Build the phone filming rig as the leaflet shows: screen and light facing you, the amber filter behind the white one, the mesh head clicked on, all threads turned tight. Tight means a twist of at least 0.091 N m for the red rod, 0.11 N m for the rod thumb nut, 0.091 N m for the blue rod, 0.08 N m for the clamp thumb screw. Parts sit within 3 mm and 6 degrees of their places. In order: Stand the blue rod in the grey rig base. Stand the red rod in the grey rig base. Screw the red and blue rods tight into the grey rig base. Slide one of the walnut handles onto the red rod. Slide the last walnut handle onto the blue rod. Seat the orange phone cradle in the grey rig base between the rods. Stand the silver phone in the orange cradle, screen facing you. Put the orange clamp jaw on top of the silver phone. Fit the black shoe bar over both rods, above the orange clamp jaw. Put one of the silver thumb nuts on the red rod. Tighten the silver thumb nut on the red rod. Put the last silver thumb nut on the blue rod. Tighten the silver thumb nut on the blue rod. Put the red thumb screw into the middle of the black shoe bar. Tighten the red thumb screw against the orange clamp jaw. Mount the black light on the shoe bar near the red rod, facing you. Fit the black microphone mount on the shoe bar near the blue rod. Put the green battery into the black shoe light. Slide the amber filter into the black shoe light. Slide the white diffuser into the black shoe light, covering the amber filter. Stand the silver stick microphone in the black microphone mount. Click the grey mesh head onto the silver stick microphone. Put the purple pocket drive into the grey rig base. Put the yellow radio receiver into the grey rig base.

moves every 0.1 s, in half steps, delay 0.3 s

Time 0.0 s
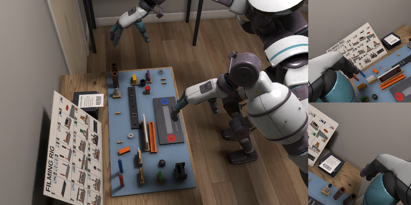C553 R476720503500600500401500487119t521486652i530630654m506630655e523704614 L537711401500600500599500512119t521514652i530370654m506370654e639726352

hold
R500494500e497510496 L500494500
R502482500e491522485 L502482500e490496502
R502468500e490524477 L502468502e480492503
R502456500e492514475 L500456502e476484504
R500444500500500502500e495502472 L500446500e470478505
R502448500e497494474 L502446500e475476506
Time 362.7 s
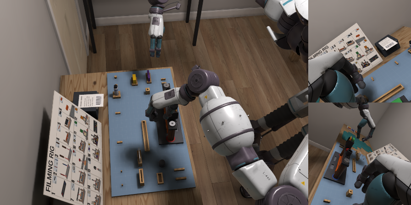C553 R505748516496598480484479403035t521530653i534586654m509586655e596695621 L506741415491600499599509509019t521462653i533422654m509422654e592713317

L445564441
L457552451
L469540465
L483522483
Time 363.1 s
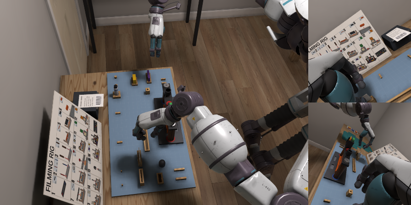C553 R505747516496598480484479403035t521530653i534586654m509586655e596695621 L494755402491600499599509510019t521462653i533422654m509422654e597719315

L493508493
hold
hold
L502520502500498500500t500499500m500502500
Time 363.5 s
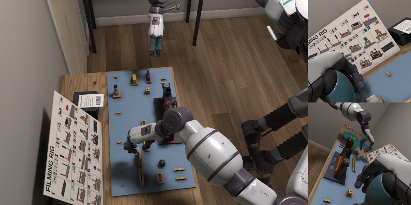C553 R505747516496598480484479403035t521530653i534586654m509586655e596694621 L487763394491600500599509511019t521462653i533422654m509422654e599722314

L500542502m500501500
L500552500t501494499i500502500m500503499
L500544500t500499500m500501500e504512499
L500524500t501497499m500502499
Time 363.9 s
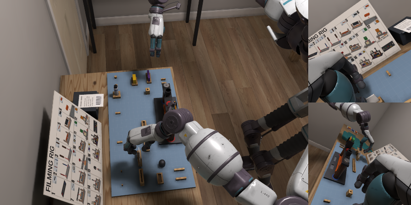C553 R505747516496598480484479403035t521530653i534586654m509586655e596694621 L487766394490600500599510512018t521461653i533422654m509423654e600722314

L500508500t500502501m500499501
Lt500499500m500501500
Lt500495499i500502499m500503499
Lt500500501i500502500m500502500
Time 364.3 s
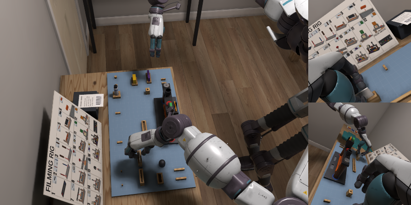C553 R505747516496598480484479403035t521530653i534586654m509586655e596695621 L487773394490600500599510512013t522458652i533424654m509425654e600726314

Lt500498501i500503501m500504501
Lm500503501
Lt500496500i500504500m500505500
Lt500495500i500506500m500506500
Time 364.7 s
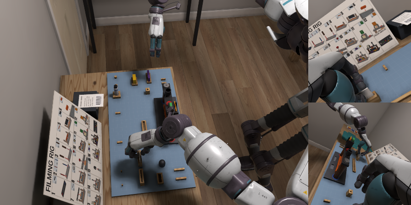C553 R505747516496598480484479403035t521530653i534586654m509586655e596695621 L487773395490600500599510512010t521457653i533426654m509427654e600726314

Lt500495500i500506500m500505500
Lt500496500i500506500m500504500
Lt500497499i500502499m500502499
Lt501490496i499504498m499505497
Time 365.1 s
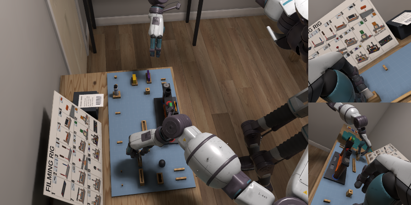C553 R505747516496598480484479403035t521530653i534586654m509586655e596695621 L487773395490600500599510512001t522453653i533431655m509432655e600726314

Lt501484494i498506497m499508496
Li498507497m499508496
Lt502484495i499507497m499509496
hold
